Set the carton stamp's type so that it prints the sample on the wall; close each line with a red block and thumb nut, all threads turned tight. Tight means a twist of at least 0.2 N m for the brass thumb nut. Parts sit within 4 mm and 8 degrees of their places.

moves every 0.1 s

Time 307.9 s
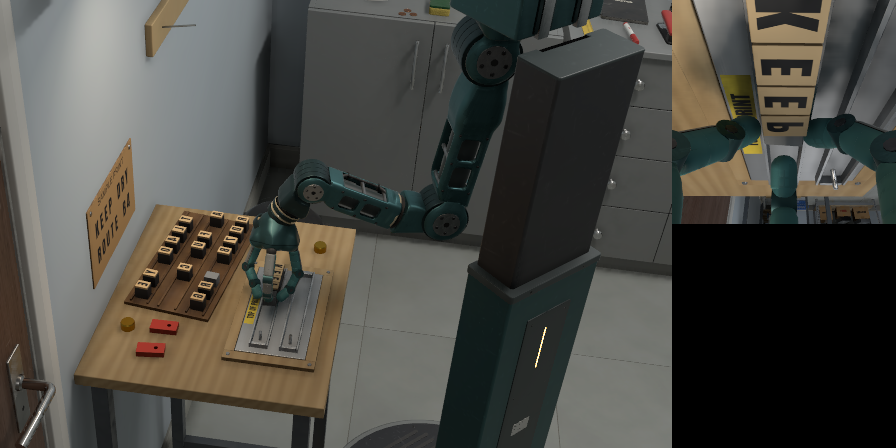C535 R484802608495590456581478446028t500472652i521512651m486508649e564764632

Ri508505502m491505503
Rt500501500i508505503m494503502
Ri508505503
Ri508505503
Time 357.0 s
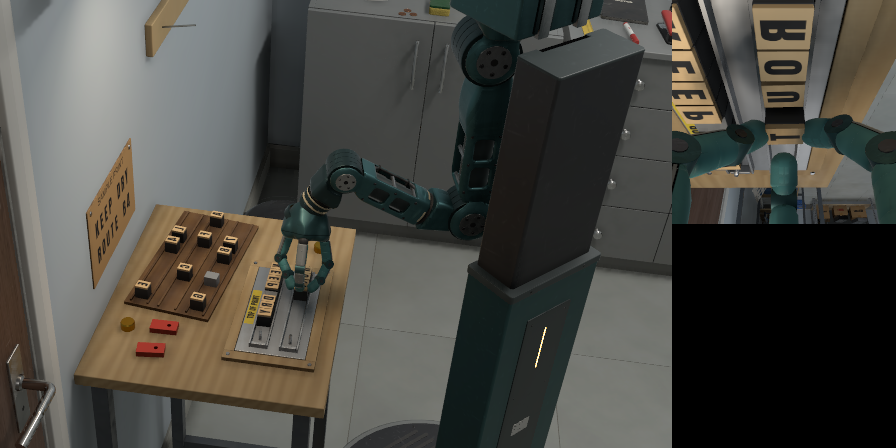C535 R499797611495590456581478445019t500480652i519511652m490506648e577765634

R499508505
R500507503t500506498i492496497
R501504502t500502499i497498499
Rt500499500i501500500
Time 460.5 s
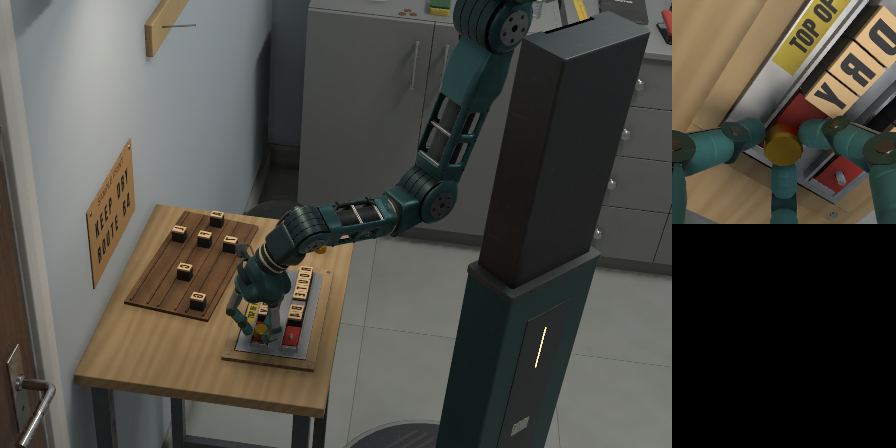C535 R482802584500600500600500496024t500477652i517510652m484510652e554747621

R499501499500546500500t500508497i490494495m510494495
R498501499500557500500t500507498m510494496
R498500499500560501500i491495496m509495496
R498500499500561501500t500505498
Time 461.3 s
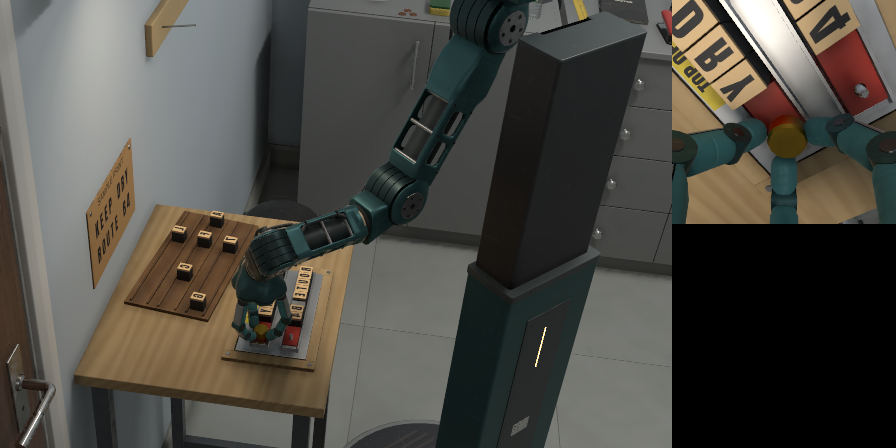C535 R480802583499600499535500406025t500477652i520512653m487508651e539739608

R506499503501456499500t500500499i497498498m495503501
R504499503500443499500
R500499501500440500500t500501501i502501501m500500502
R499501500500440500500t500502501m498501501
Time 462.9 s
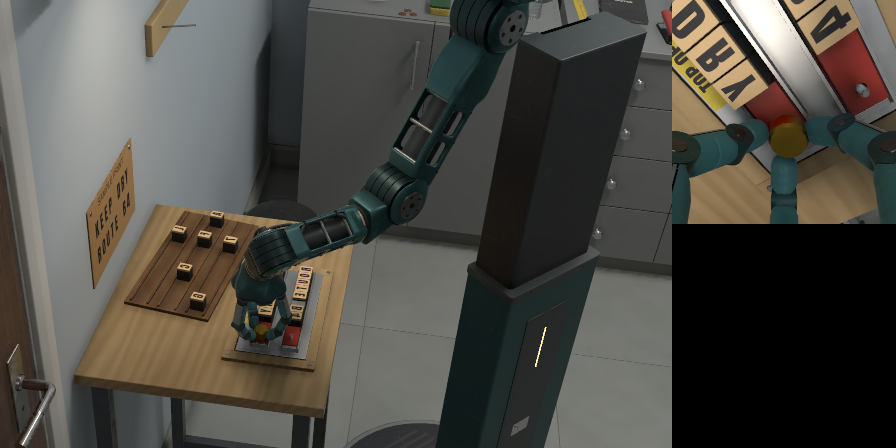C535 R480802584499600500535500406024t500478652i521512653m487508651e539739608

R507499502500455499500t500499499m495503501
R505499502500443500500i499499499
R501499501500440500500t500499500i498499500m500500501
R499501500500440500500t500499501i497498501m499501501
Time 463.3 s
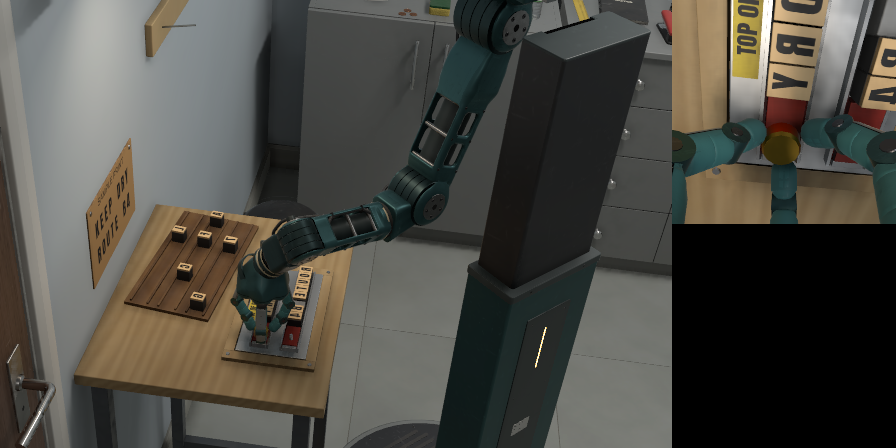C535 R482802584501600501592500460027t500477652i519511652m483510652e549745615

R498502500499444500500
R498501500499464501500t500501500i499500500m501499500
R499501500499486502500t500504499i496498498m506496498
Rt500508497i492495496m511494495
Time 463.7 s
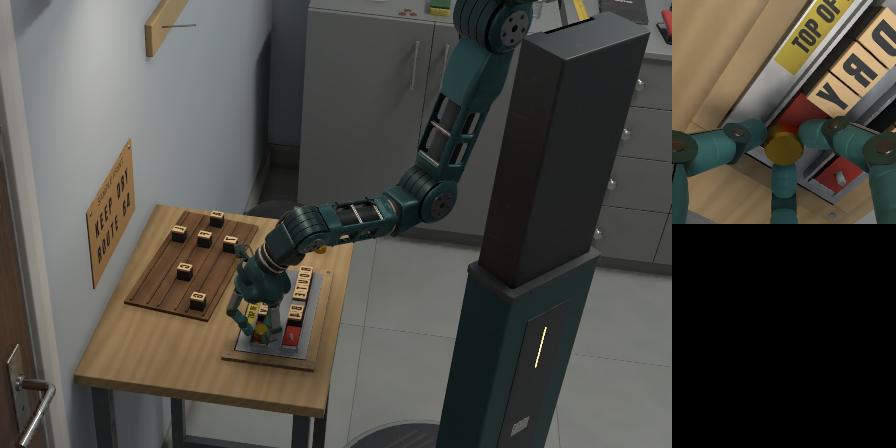C535 R482802584500600500600500502024t500478652i517510652m483510653e554747621

Rt500508497i490494495m512493494
R499501500500504500500t500506497
R500501501500524500500i491495495
R500501501500546500500i491495495
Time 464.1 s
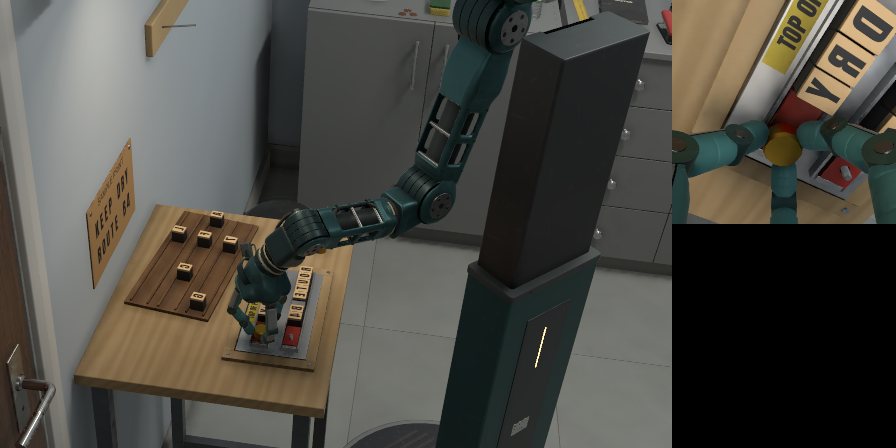C535 R482802584500600500598500479022t500479651i516509651m483510652e553747620

R499501500500557500500i492496496
R499500500500559500500
R500500500500560500500
R500500501500556500500t500504499i494497498m507496497
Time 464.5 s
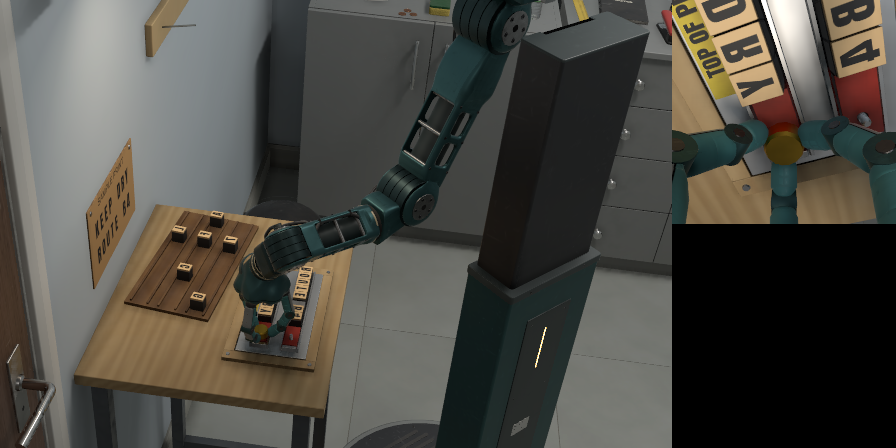C535 R482803584499600499558500418022t500479651i517510651m485508652e544742611

R501499502501535499500t500502499i497498499m502499499
R504499503501510498500t500501499i497498499m496502501
R506500502501480499500t500500499i496498498
R503499501500455500500t500498500m497502501
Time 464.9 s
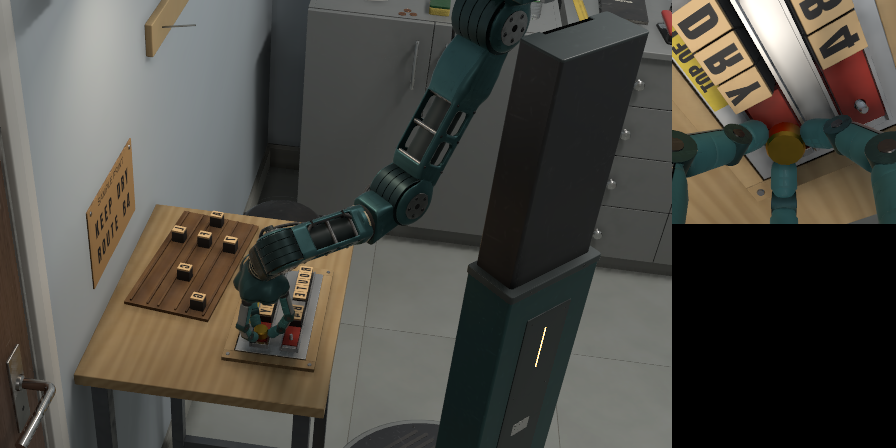C535 R482802584500600500549500413025t500478651i518511652m483510652e541740609

R502499500500443500500i499499499
R500500500500440500500t500500501i500500501
R499501500499440500500t500502501i498499501
R499501500499444500500t500498501i500500501
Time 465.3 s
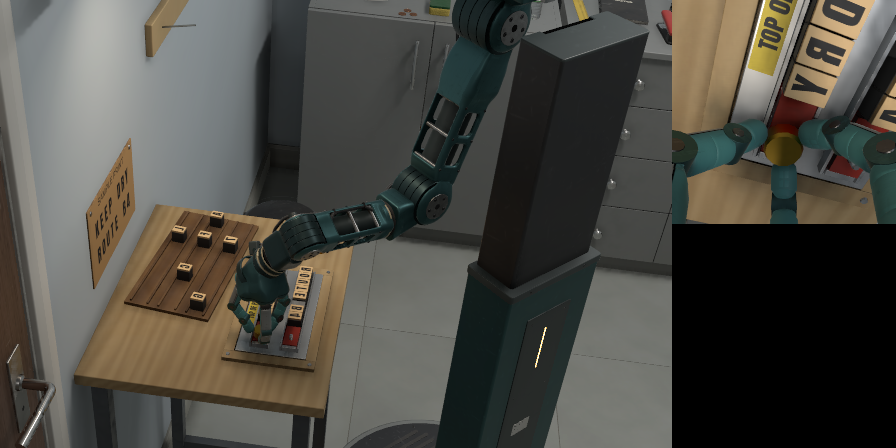C535 R482802584501600500598499480025t500478652i517510652m482510652e552746618

R500501500499464501500t500500499i498499499m504497498
R499501500499490501500t500504498i494497497m509495496
R499501500499521500500t500507497i492495496m511493495
R499501500500545500500t500505498i494496497m509495496
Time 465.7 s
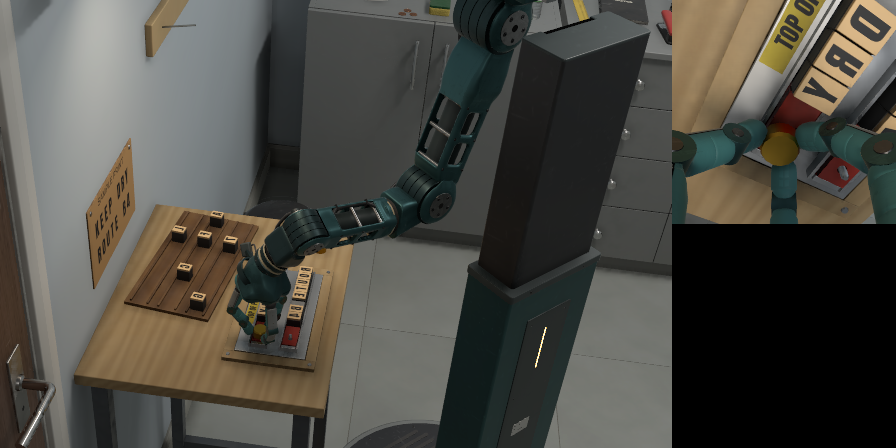C535 R482803584501600500598499479022t500478651i515509651m483510652e553747620

R499500500501557501500i496498498
R499500500501560501500t500503499i498499499m507496497
R499500500500559500500m506496497
R500499501500556500500m505497498
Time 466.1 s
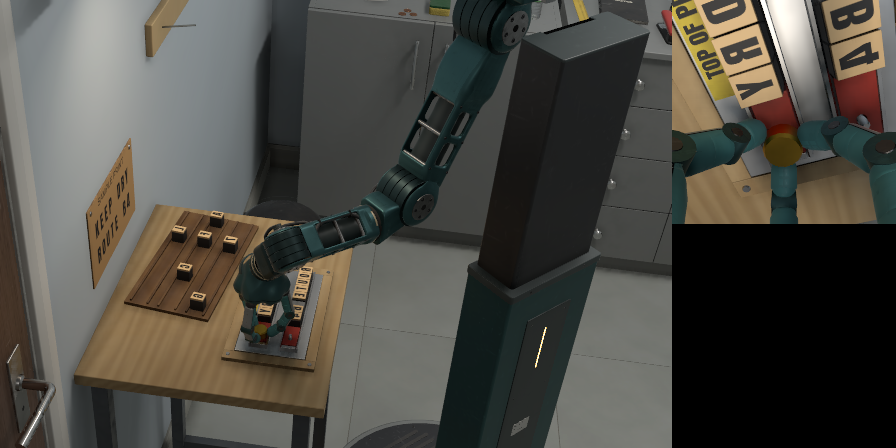C535 R481803584499600499550500413025t500477652i518511652m485509652e544742611

R501499501500536500500t500502499i497498499m501499499
R503499502501510499500t500501499i496498498m498501501
R506499502500479498500t500500499i496497498m496502501
R506499502500455499500
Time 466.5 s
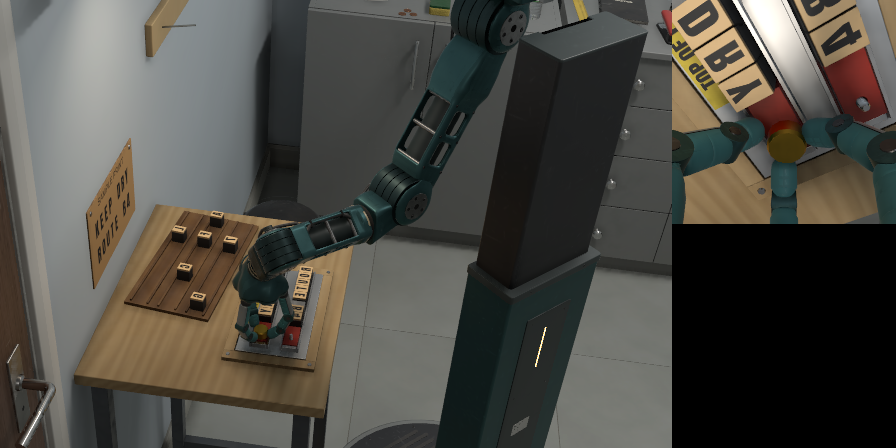C535 R481802584500600500541500409027t500476652i520511652m485509651e541740609

R504499501500443500500
R500500500500440500500t500500501i502501501m499501501
R499501500500440500500t500502501
R498502500500443501500
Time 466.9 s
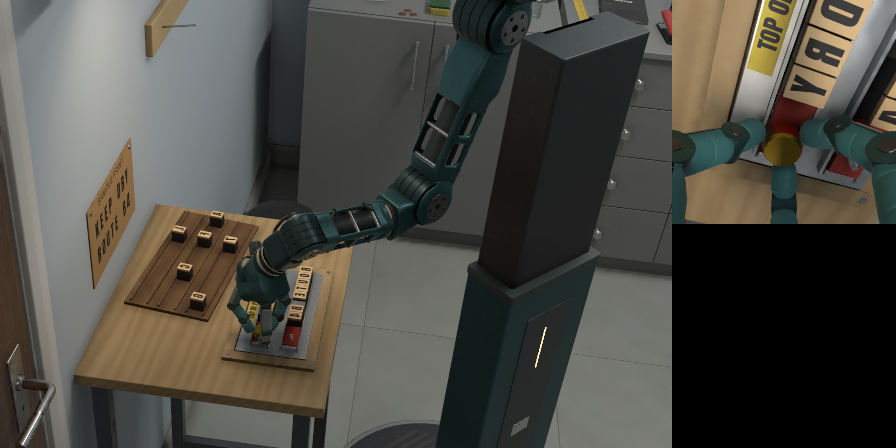C535 R482802584501600501598499480027t500477652i519511652m482510653e551746618

R499501500499464501500t500504501i502501501
R500500500499486501500t500499500i501500500m501499499
Rt500503499i496498499m506496498
Rt500506497i492495497m510494495
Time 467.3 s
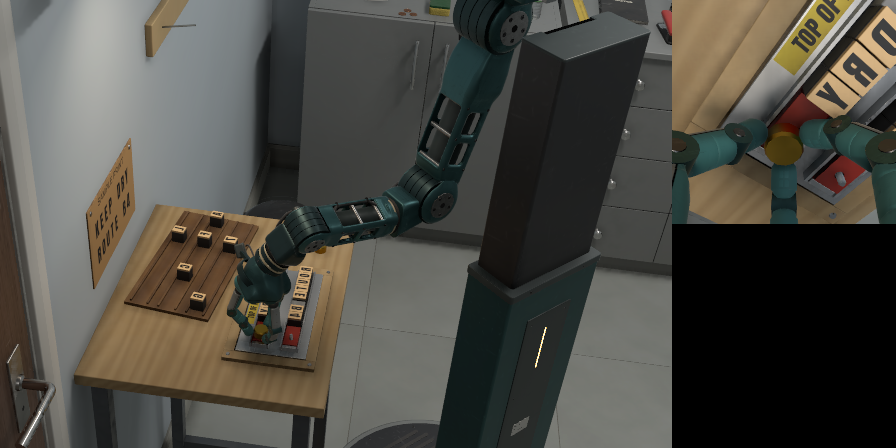C535 R482802584500600500600500501025t500479652i518510651m482510653e554747621

Rt500511495i487493494m515491492
R499501501t500516492i480488489m523487486
R499502501500502500500t500519490i477486485m527484482
R499502501500503500500
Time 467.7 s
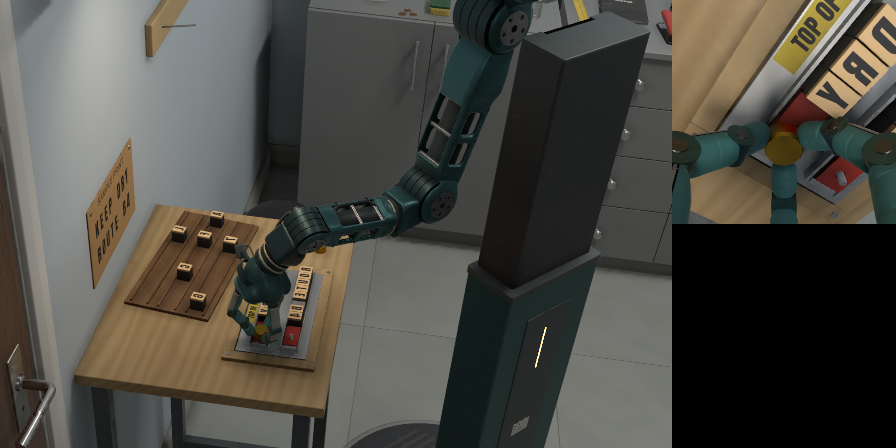C535 R482802584500600500600500500022t500481651i516509651m483510652e554747621

R499502501500506500500i477487485
R499502501500513501500
R499502501501521501500
R499501501501526500500
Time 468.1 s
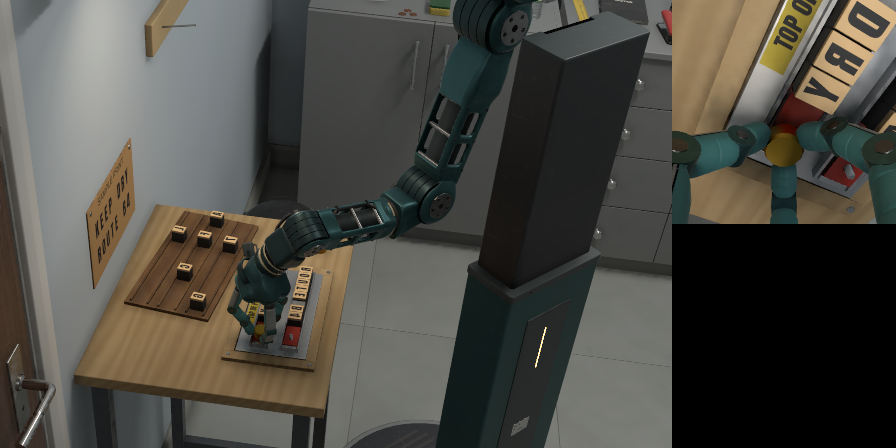C535 R482803584500600500598500479021t500481651i516509651m483510652e553747620

R499501501501525500500
R501501500500516500500
hold
hold
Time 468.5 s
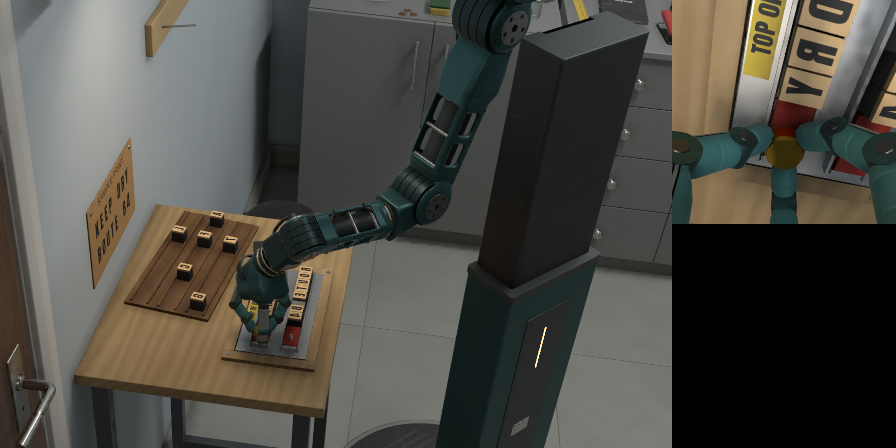C535 R482803585500600499592500461020t500483650i516509650m484510652e551746618

R500501499501511500500
R500501499501521500500
R500501499501526500500
R500501499500525500500t500515492i478488487m527485482
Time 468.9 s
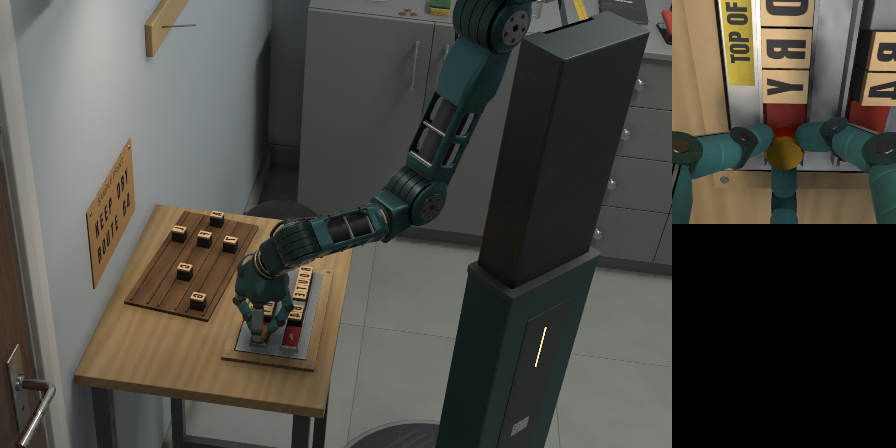C535 R482803585500600500578500438019t500483650i516509650m484509652e548744615

R500501499500516500500
Ri477489487m526485483
Rt500516492i477488487m526485483
R500501500500502500500i477488487m526486483
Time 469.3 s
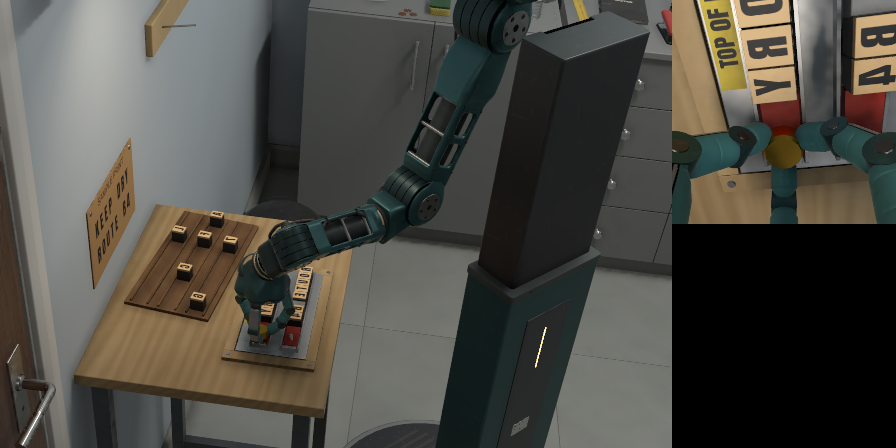C535 R482803584500600500573500432020t500482651i516509650m485509652e547743613

Ri477488487m526486483
R499501500500503500500t500517491i477488486m525486483
R499501500500512500500i477488486m525486483
R500501500500521500500i477488486m525486483
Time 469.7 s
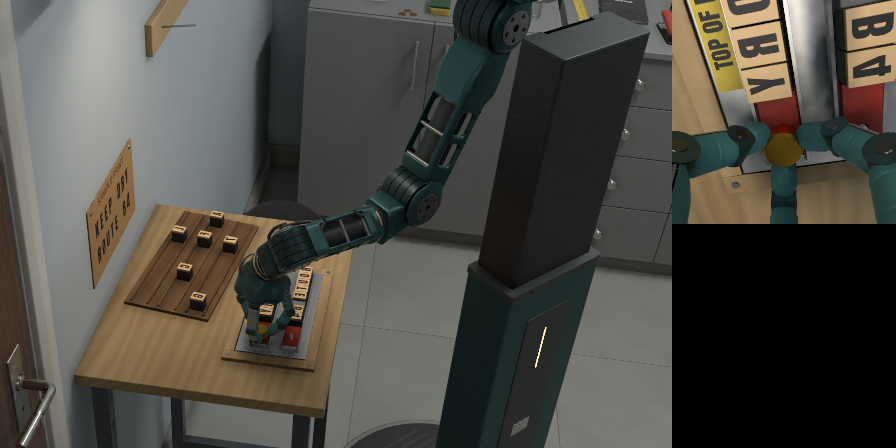C535 R482803584499600500566501424020t500480651i516509650m486508651e546743612

R500501501500526500500i477488486m524487484
R500501503500525499500
R502501504500517499500i475487485m521489486
hold
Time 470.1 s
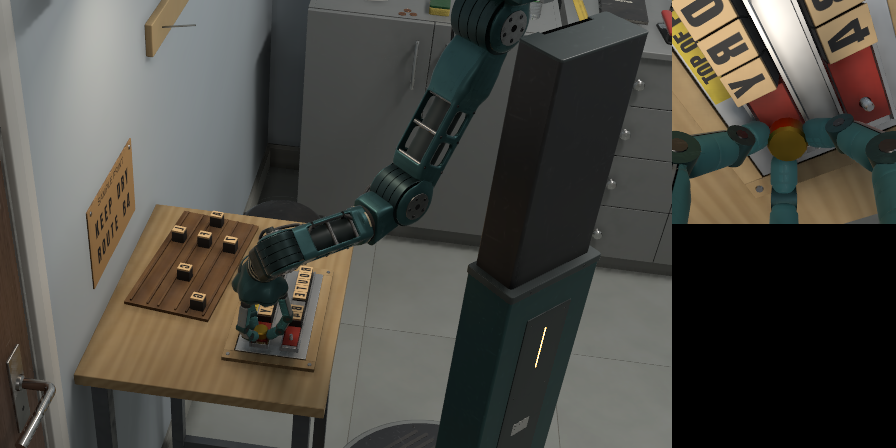C535 R480803584498600500544501410019t500481651i520511652m490506650e541740609

hold
hold
hold
hold
R507500505t500515493i478487488m516492490
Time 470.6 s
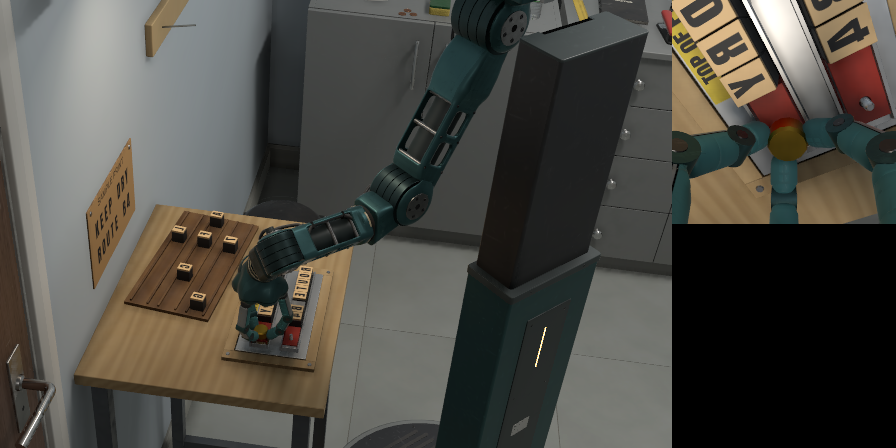C535 R480803584498600500544501410019t500481651i520511652m490506650e541740609

R509500506t500506498i491495497m506497497
Rt500499500i500500501m499500500
R509500506i501500500
Rt500498499i502501499m499500499
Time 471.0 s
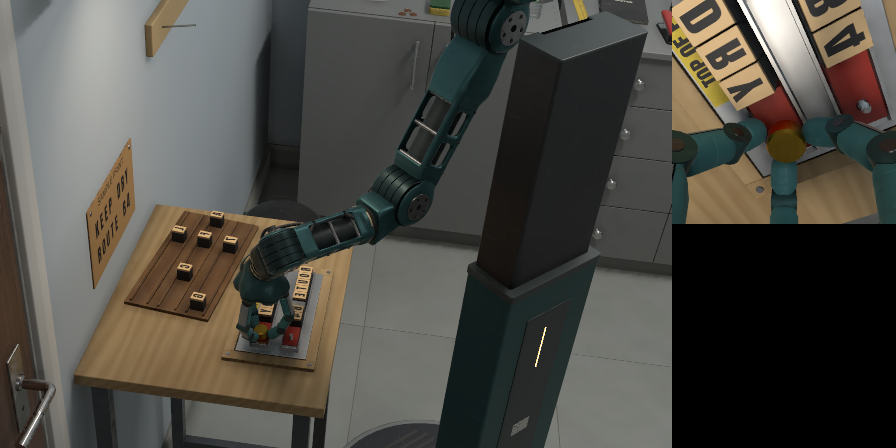C535 R481802584498600500544500410025t500477652i520512652m486508651e542741609

Rt500500499m500500499
Ri502501500
Ri500500501m502499498
Rm503498498
Rt500503498i499499500
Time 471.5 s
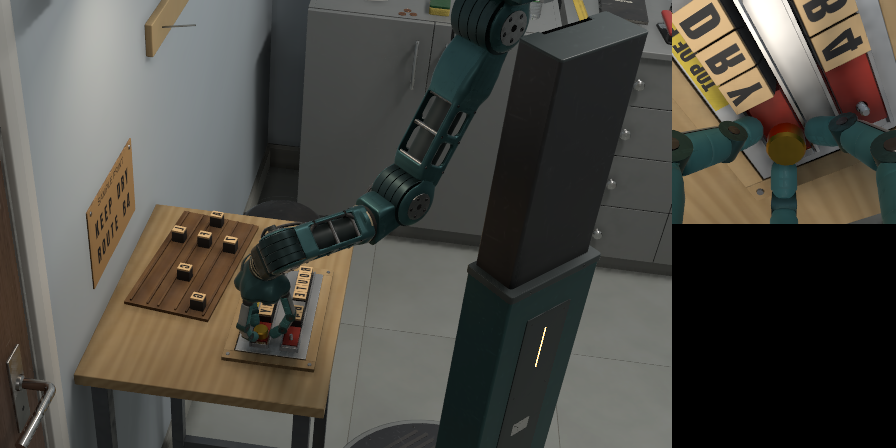C535 R481802584498600500543501410029t500475652i522513652m484509651e542741610

Rt500504498m504498498
Rm504497498
Rt500505498
Rm505497497
R506497502t500506498m506497497e500497501
R506490502e500490501
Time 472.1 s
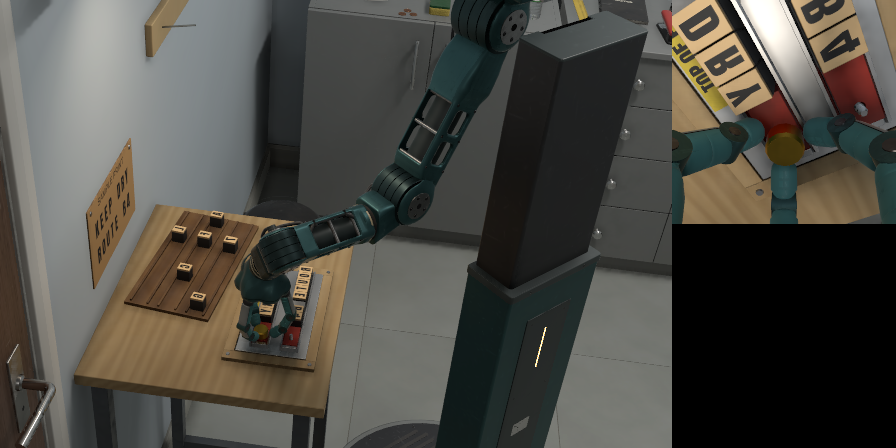C535 R482802584499600500543500410027t500478650i521512652m483510651e542740610

R505482502500501499500m507496497e500482501
R503480502t500500501e500480501
R501485501t500498501m502499499e500484500
Rt500496502m492504503
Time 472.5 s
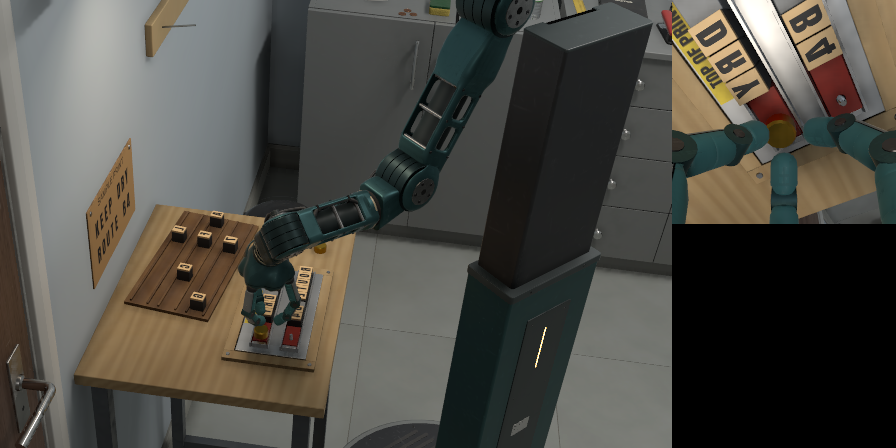C535 R483795585500600500542500409021t500479651i521512652m490506648e542733610

Rt500496501i501500500m490506503
R499500500t500497501m490506503
Rt500498501
hold
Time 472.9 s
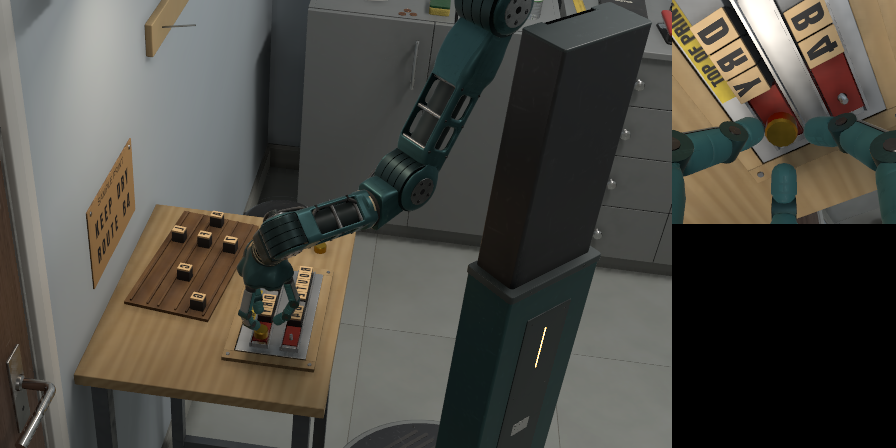C535 R483795585500600500542500409032t500475652i521512652m479512651e542733610

R501498502t500498500i502501500m497502501
R503495509500498500500t500498500
R506493520500495500500
R511496535500492500500
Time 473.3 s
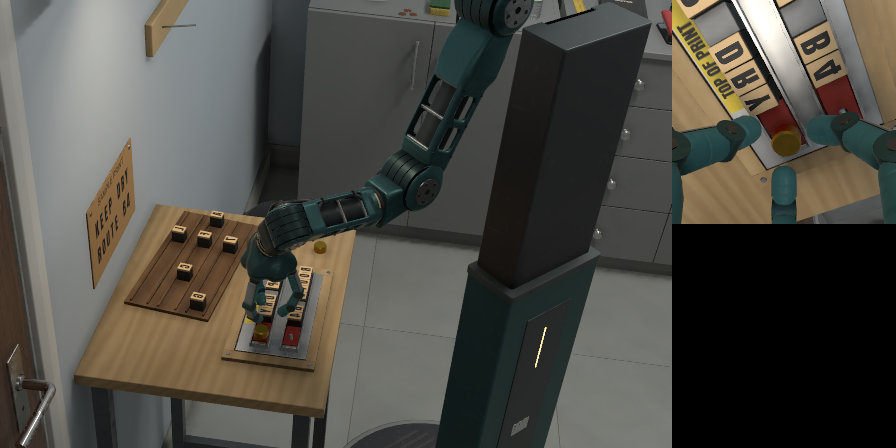C535 R485793590500600500546500411037t500473652i523513652m477513652e545735613

R516499546500489500500
R518500552500488500500
R518500552500488500500
R517500552501488500500
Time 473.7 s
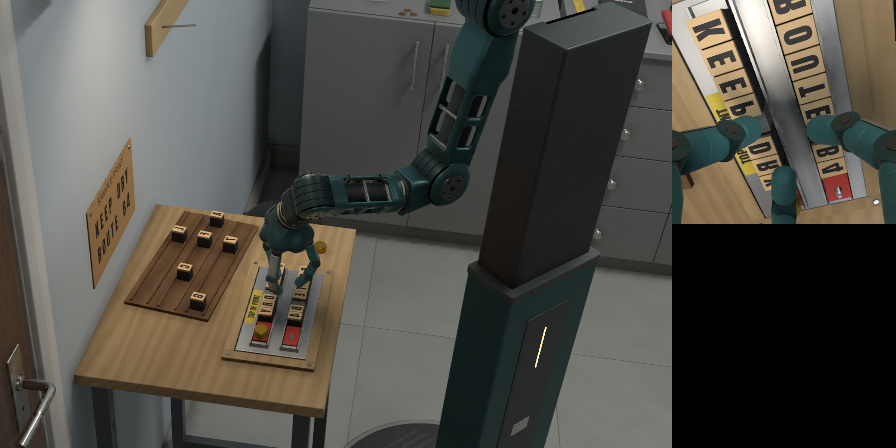C535 R492793612500600499561499421037t500473652i523513652m477513652e560741626

R517500552501487501500
R517500551501487501500
R518501551500488500500
R517500552500488500500
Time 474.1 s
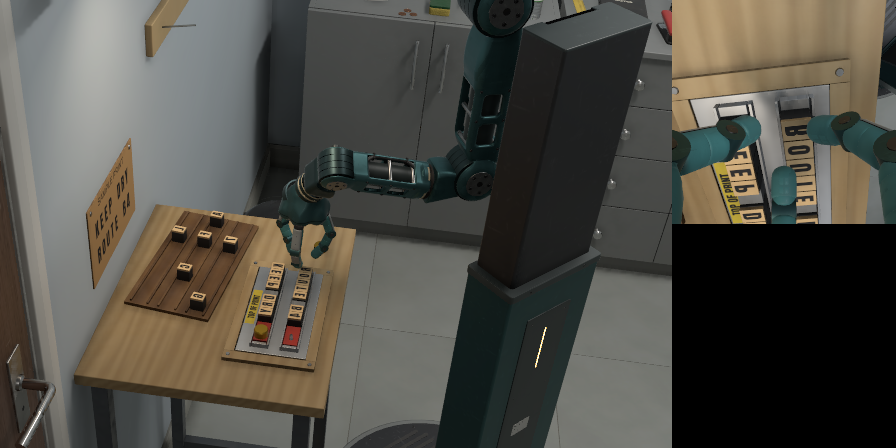C535 R500793634500600499574500433037t500473652i523513652m477513652e576742634

R517500552501488500500
R517500551501488501500
R516503548501488501500
R512511536501491500500
